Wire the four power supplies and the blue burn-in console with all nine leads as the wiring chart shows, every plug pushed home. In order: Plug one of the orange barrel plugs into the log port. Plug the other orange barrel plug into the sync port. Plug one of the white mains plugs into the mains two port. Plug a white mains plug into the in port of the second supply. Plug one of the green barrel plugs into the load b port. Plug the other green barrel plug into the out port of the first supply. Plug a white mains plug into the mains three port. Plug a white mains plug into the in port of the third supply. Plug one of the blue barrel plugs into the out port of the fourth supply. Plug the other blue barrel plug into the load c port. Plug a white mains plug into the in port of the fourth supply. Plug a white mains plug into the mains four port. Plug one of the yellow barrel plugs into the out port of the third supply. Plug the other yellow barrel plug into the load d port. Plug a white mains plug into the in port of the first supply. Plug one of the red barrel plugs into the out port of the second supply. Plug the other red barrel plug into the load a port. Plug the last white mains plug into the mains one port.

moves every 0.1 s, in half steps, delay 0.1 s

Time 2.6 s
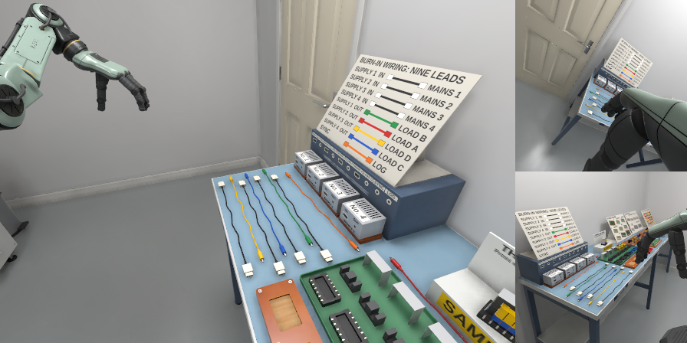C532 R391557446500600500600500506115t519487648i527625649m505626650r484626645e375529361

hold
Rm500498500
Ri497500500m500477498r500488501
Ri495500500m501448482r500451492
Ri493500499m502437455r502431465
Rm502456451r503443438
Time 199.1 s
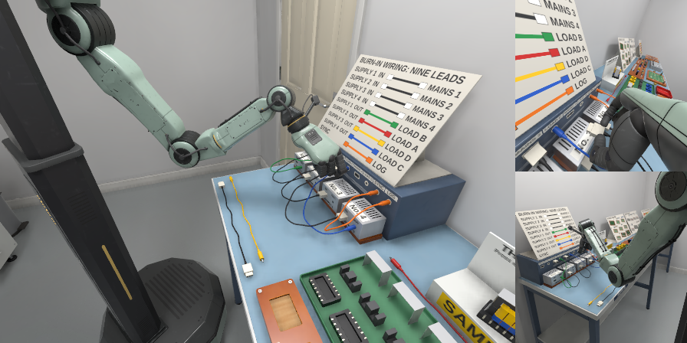C532 R553603408532594516542501409007t523537628i524574631m508554576r486552568e442590432

R542528503497518500500
R532528507500510500500
R517518504500504500500
hold
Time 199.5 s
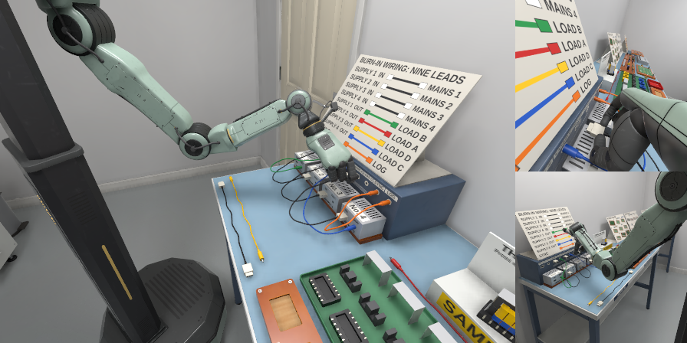C532 R563609408533594510528501404007t523537628i524574631m508554576r486552568e449584434

R498500501
hold
hold
hold
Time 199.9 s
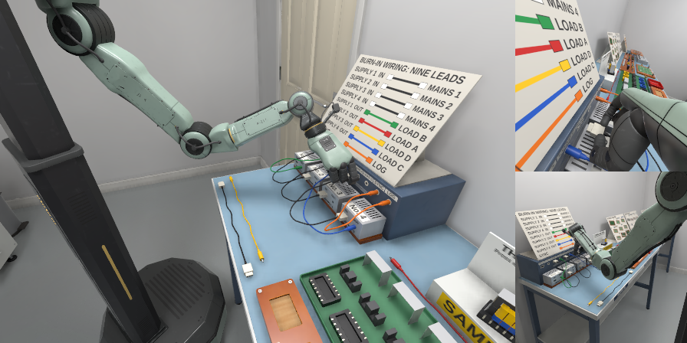C532 R563609408534594510528500404007t523537628i524574631m508554576r486552568e450584434

R508502503501502502500
R516502507504502505500
R519500507
R514500504
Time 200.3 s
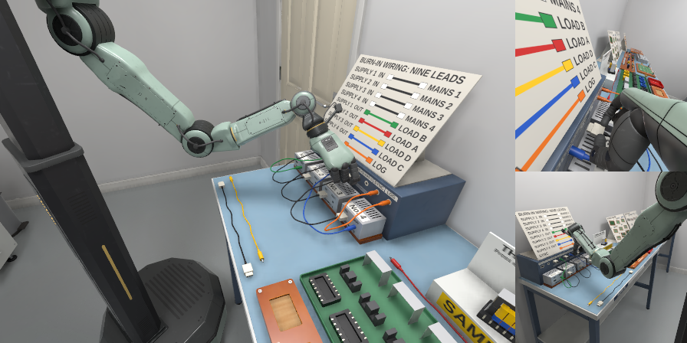C532 R565610409532594511527502404007t523537628i524574631m508554576r486552568e452582434

R510498502
R508498503500502500500
R507500505500504500500
R510500505500504500500
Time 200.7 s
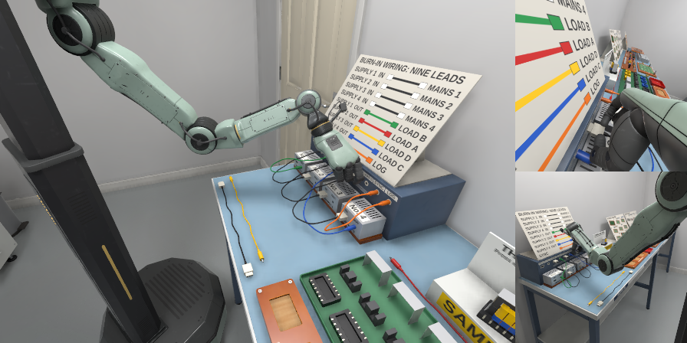C532 R567610410532594511527502404007t522537628i524574631m508554576r486552568e455580435

hold
hold
hold
R512498508503504500500
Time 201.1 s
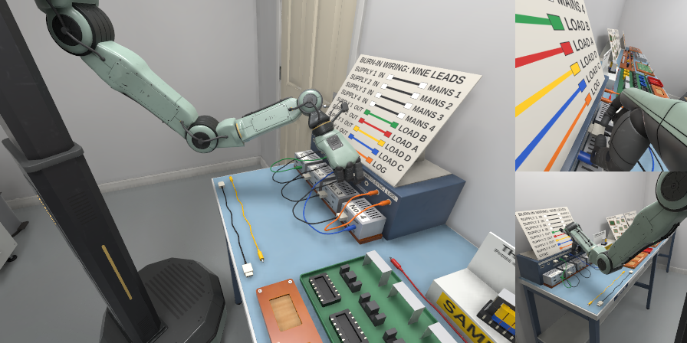C532 R568610410532594510525502403007t521538628i524574631m508554576r486552568e455579435

R518498511506508500500
R519498513503506500500t505521489i505477485
R519502513500504500500
R519506513500502500500
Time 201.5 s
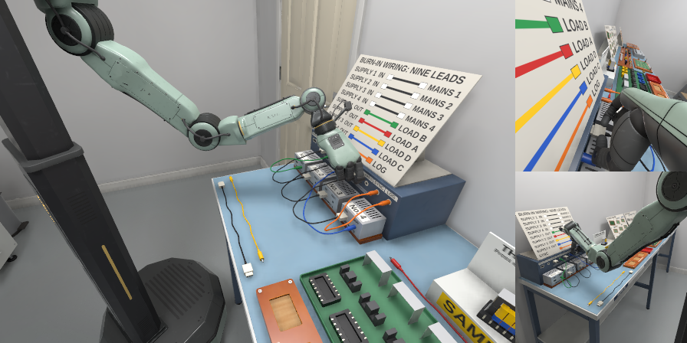C532 R569609410532594511520505402007t519538628i524574631m508554576r486552568e458577435

R518508511t506522489i505477486
R518506511500500500500
R519504513500502500500
R519504513
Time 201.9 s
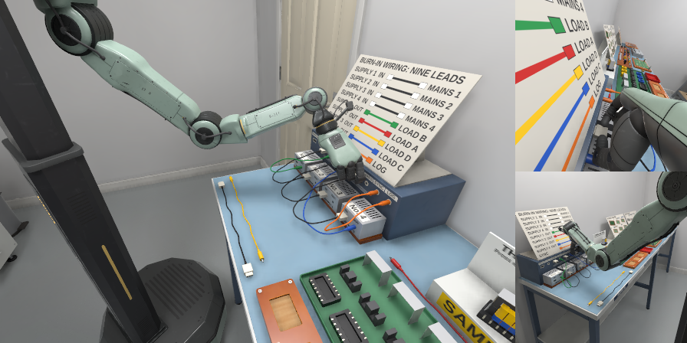C532 R570610411532594511519505402007t518538628i524575631m508554576r486552568e459576436

R515506511500498500500
R508506506500496500500
R504504505500494500500
R503504503
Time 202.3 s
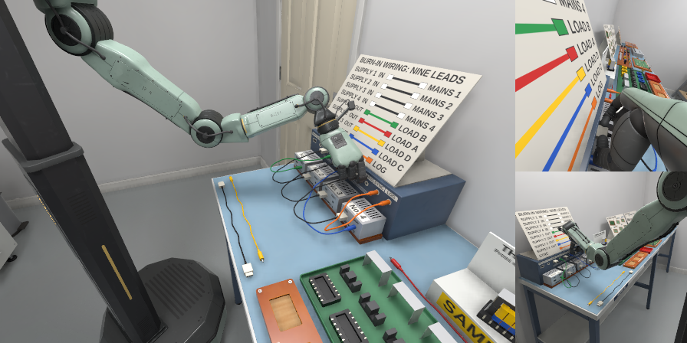C532 R571609411532594511519505402007t518538628i524575631m508554576r486552568e460575436

hold
hold
R503502503t503511495i502487494
R500502500t499500500i500499500
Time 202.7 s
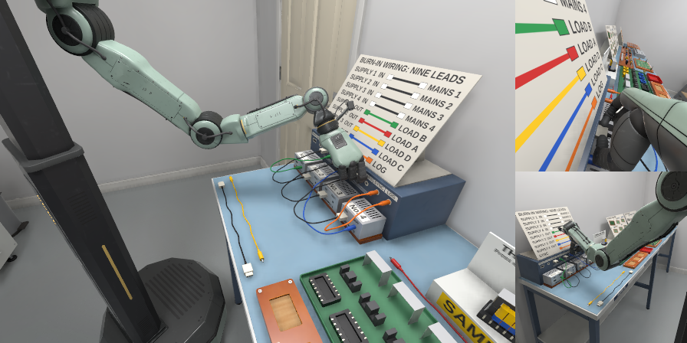C532 R571609411532594512520505402007t518538628i524575631m508554576r486552568e459576435

R498500501t500499500i500501500
R497498500
R495486497500502500500t500499500i500501500
R486472493500504500500t500498500i500501500
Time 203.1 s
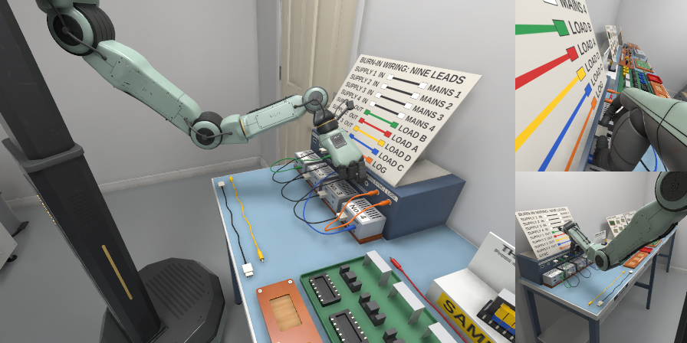C532 R571609411532594512521505402009t518537628i523576632m508554576r486552568e459576435

R469470482500512500500t501496500i499504499m500499503r500499502
R453476469498520501500t503497500m500499507r500497507
R439484460497528500500t503498501m500500507r500497508
R428496453497534500500m500500507r500498508
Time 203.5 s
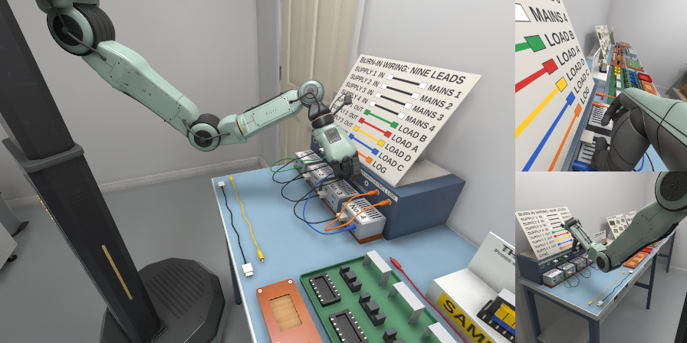C532 R564603407533594508512505401013t519534628i523579631m508553579r487550571e457578435

R424508449498536501500t501500501m500500507
R422518446498536501500t501500500r500500503
R419528446498536501500
R419532448498536501500r500500501
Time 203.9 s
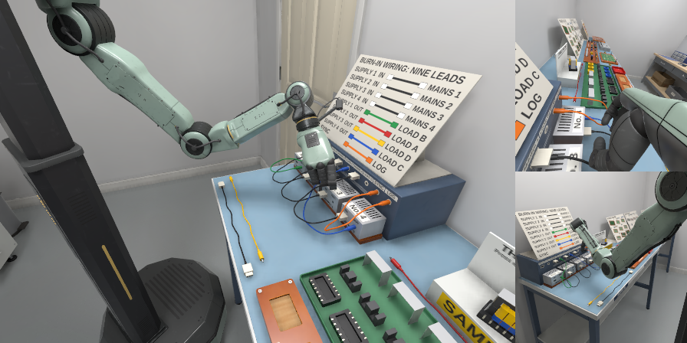C532 R548604395535594498485504401014t521533629i523580631m508553588r487548579e449584433

R420532447497538500500
R420534447497538500500m499500501
R419536448497536503500
R417538450497536503500
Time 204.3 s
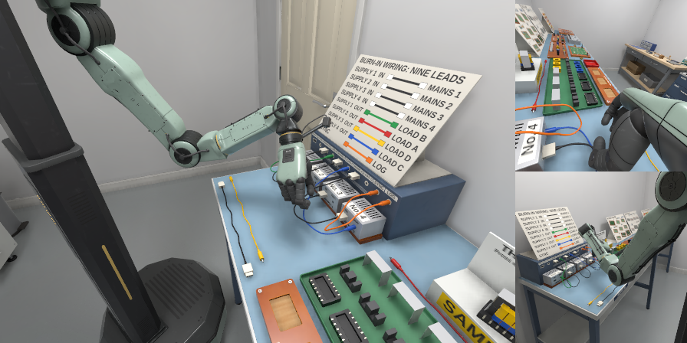C532 R530611383534593488459503409014t522533629i523580631m508553589r487548579e440590430

R419540451498538501500
R420542456498538501500
R423542456497536503500
R428542459497532503500
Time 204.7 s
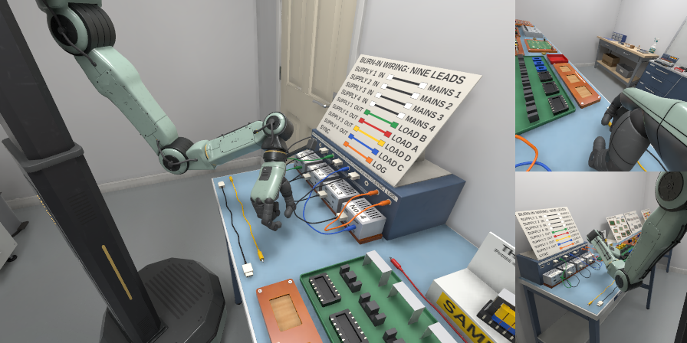C532 R511620372528593478435502424014t522533629i523580631m507553590r487548579e432595428

R443542470500526503500
R461540479498518501500
R480524489498510501500
hold
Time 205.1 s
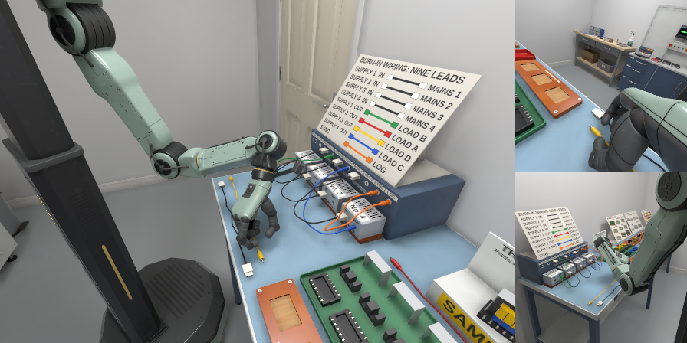C532 R498629365523593472421500438014t522533629i523580631m507553590r487548579e427597426

hold
hold
hold
R499520490t500502500i500498500
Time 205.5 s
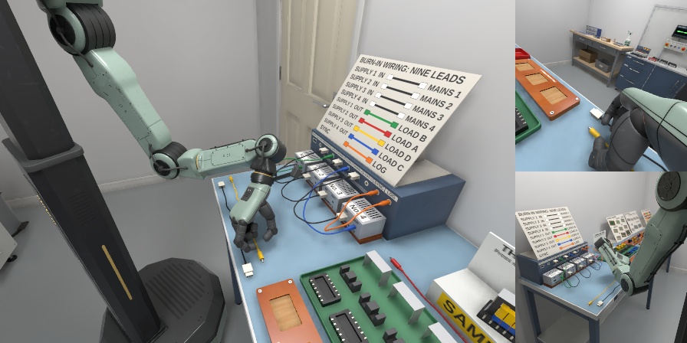C532 R498630364522593471420500440014t522533629i523580631m507553590r487548579e427597426

R498538483i500498499
R498538486t501505498i501495498m500500497r500500498
R499530493t500499500i500499500m501500500r500500501
R499516498t500502499i500497499m500500499r500500499
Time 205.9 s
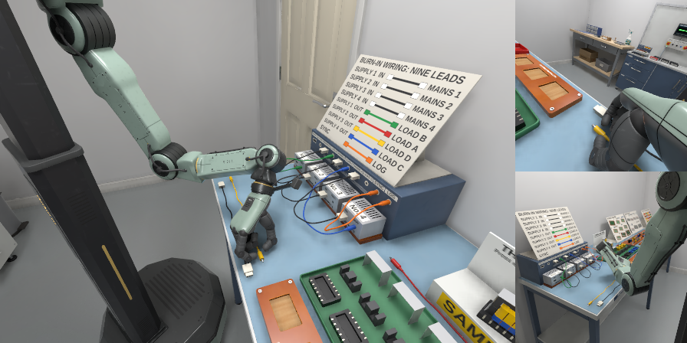C532 R497637361521593471420500440009t522536628i524577629m508553588r487548579e426597425

Rt500498501i500501501m500500502r500500501
Rt500499501
hold
R500502500
hold
Rt500500501i500499500
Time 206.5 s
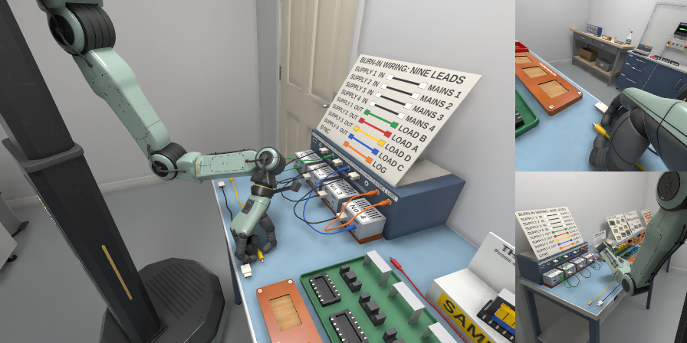C532 R497639361522593471420500440010t522536628i524577630m508552590r487548580e426597425

Rt500504500i500496500
Ri500495500
Ri501495500
Ri501495500
Rt499501500i500495500
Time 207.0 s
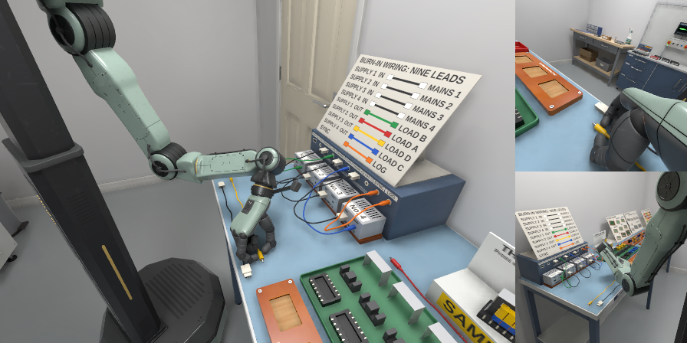C532 R497639361522593471420500440005t523539628i524573630m508552590r487548580e426597425

Rt499502500i500495500
Rt500503501i499500500
Rt500505498i501495497m500500499r500500499
Rt502513493i503487491m500500496r500500497
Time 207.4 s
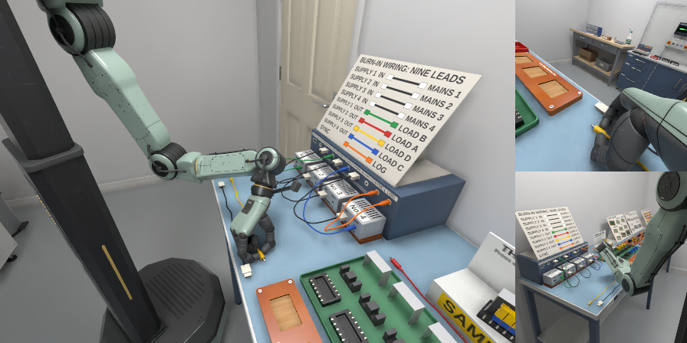C532 R497639361522593471420500440001t522540628i524569631m508552590r487548580e426597425

R500500500t503520488i505479486r500500496
R501486502502498499500t502516491i503484490m500500496r500500496
R504466505502496499500t502513494i502486493m500500496r500500497
R513454512502488499500t502509496i502490495m500500496r500500497
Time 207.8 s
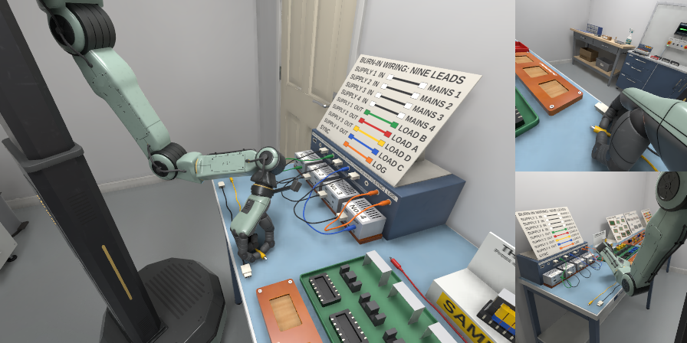C532 R498638362522593472421500439000t522543627i525567629m508552585r487548575e426597425

R524446522503480497500t502508497i499491496m500500496r500501497
R530444529503472497500t503509495i498491495m500500496r500501497
R537446534505466496500m500500496r500501497
R543450534506466498500t503512494i502488493m500500497r500501497
